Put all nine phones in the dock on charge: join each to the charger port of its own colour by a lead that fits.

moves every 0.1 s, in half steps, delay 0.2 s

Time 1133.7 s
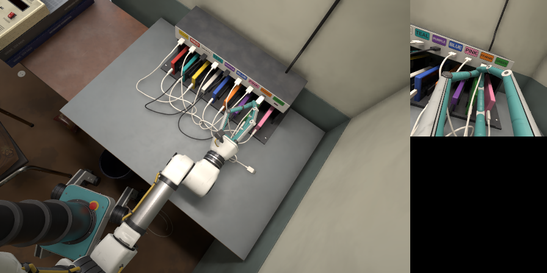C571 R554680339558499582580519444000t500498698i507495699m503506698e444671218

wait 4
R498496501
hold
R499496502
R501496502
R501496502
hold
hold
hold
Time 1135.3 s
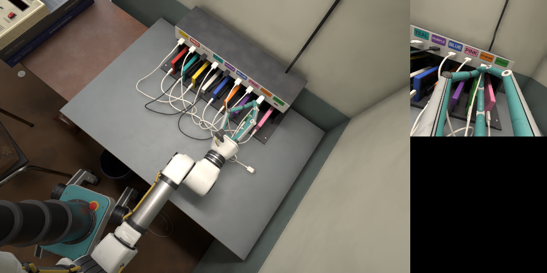C571 R554680339558499582580519444000t500498698i507495699m503506698e445671218

hold
hold
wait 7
R498492501497498505500
R498490501494496508500
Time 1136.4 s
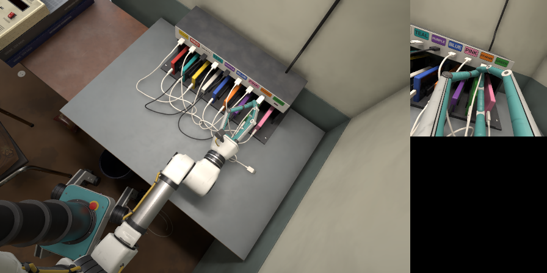C571 R554680339558499582580519444000t500498698i507495699m503506698e445671218

R499486498491496513500
R499484498489496514500
R499484498487496514500m511486493
R498484501489496514500
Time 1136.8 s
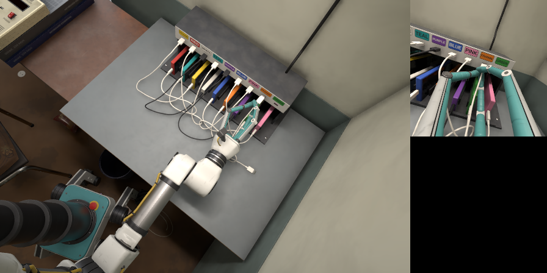C571 R554680339556504583580521444000t500498698i507495699m503506698e445671217

R498488501
Rt500511496
hold
hold
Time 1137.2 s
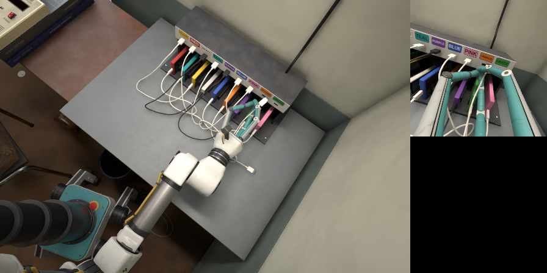C571 R554679339554513583580524445000t500499698i507495699m505505697e447670216

R498496499
hold
hold
hold
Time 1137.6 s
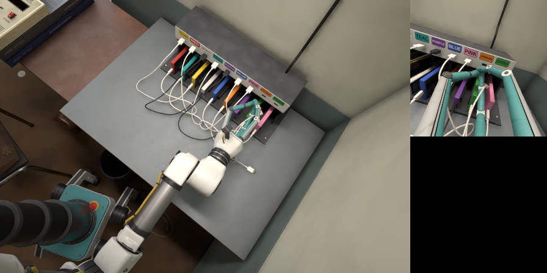C571 R554679339554513583580524445000t500499698i507495699m506505697e448670216

hold
R491490490501502502500
R482486480499504502500
R474480468499506504500
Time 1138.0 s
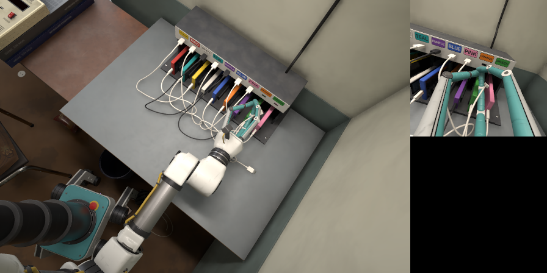C571 R554679339554513583580524445000t500499698i507495699m506505697e447670216

R470478461499506504500
R469478453502506506500
R474478447500508506500
R483482441493516504500
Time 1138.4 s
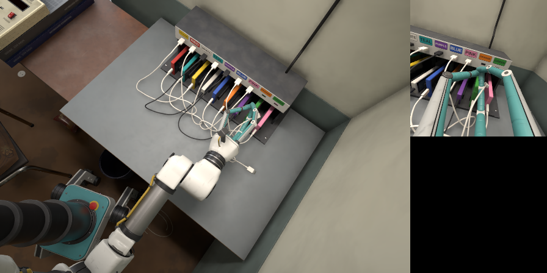C571 R550676334556515582578526442000t500499698i507495699m506505697e442671215

R492486438482522503500
R506494436473528502500
R517502437470530503500e445516560
R528512440468532503500e460514568
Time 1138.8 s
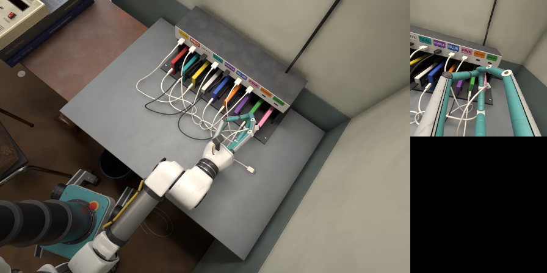C571 R548674325562520576572525435000t500499698i507495699m506505697e432672214

R536518444468532503500e472512575
R540524451468534503500e483510582
R541528457468534505500e491508590
R542532465469534509500e502506598
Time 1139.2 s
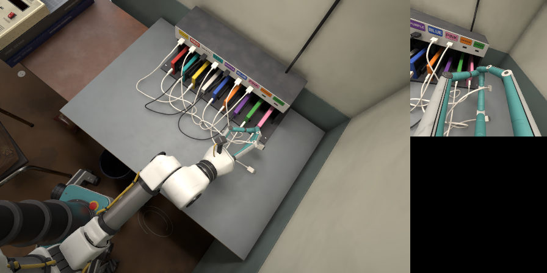C571 R555678313574535557557512419000t500499698i507495699m506505697e424675227

R543536469470534511500e512502603
R541538477470532513500
R541538482470532513500
R538536487472530512500
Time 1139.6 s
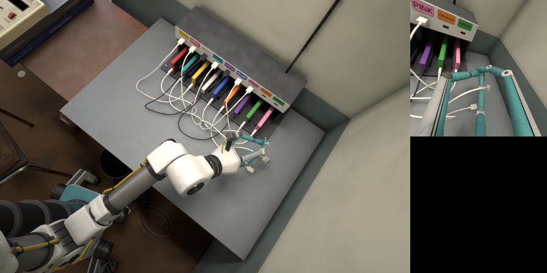C571 R562685306580547537541500409000t500499698i507495699m506505697e424675242

R535536490474528512500
R531532493478524511500
R527526494482520509500
R518516497487514506500
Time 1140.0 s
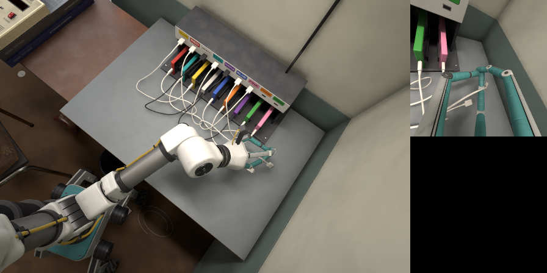C571 R568692303581556517527489404000t500499698i507495699m506505697e429674256

hold
R501502498
hold
hold
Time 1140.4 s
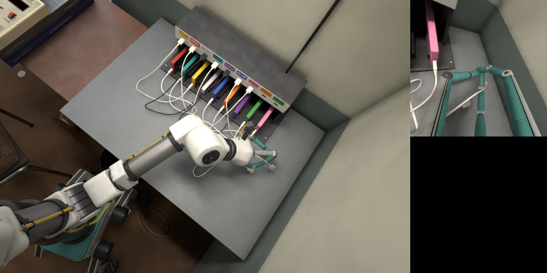C571 R571695302580559509522485404000t500499698i507495699m506505697e432672261

hold
hold
R500500500497498503500
R504506499495494506500
R506510500492490509500
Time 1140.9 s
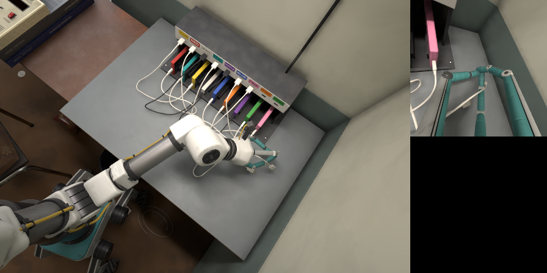C571 R571695302580559509522484404000t500499698i507495699m506505697e432672261

R509514502491486511500
R511514501489484514500
R513516502487482514500
R514516504486482517500
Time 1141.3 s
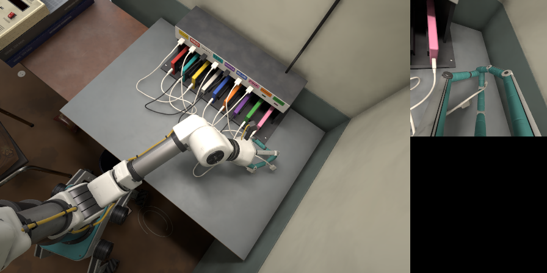C571 R572697302577564510528481406000t500499698i507495699m506505697e436672260

R514516504482482518500t500510496i480494492m509489494
R514516506475484522500t500504498i486498495m502493497e572484504
R515516508467484524500t500493500i499505498m490500500
R515514510464486527500t500486502i507510501m481505503
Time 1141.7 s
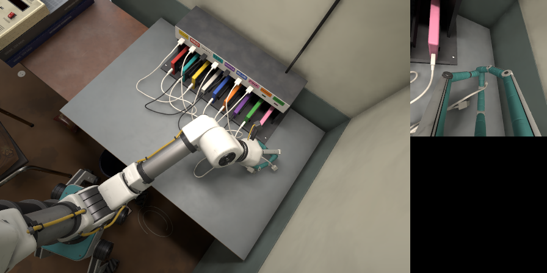C571 R574701303569571512539477411000t500499698i507494699m507505697e445671259

R514514511464488527500t500486502i508511501m482505503
R513510509467490524500i505509501m487502502
R510508505473490521500i501505500
R505504503481492514500
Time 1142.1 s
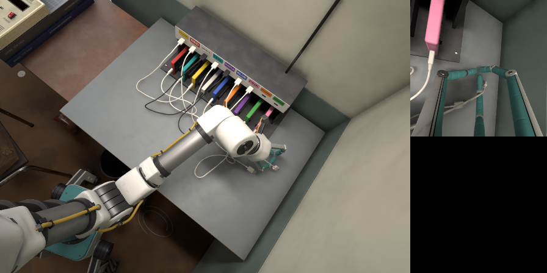C571 R576705304558582502549467419017t500485700i514504699m489509699e457667264

R500500500490496507500
R494496495
R490494488500502500500
R485490484500504500500
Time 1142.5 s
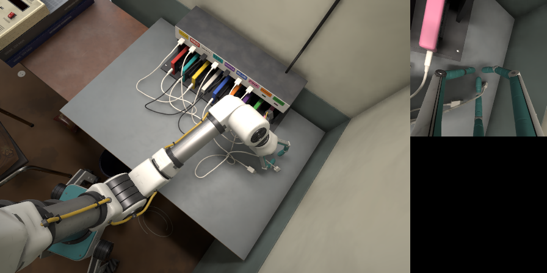C571 R577706305551586495555463425019t500484700i514508699m486508699e461664266

R482488480500506500500
R481484478503510495500
R479482477505512490500
R476480476509514487500
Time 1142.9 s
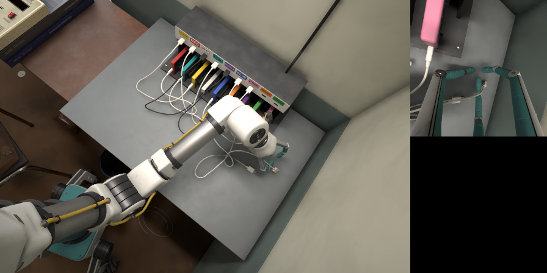C571 R575705302551586494553463424019t500484700i514508699m486508699e459665265

R475478478509516483500
R473476481509518481500
R473478485508520479500
R474482491508520479500
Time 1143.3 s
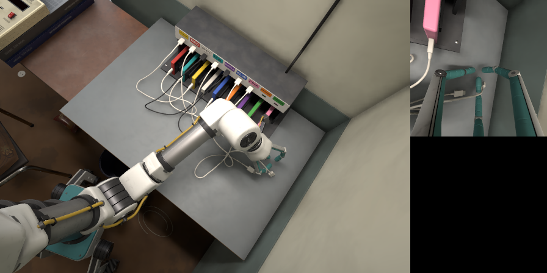C571 R572702299557582494544463418019t500484700i514508699m486508699e452668263

R478486496508520477500
R481490499506520477500e469508493
R482492501504520478500
R480492504505522476500
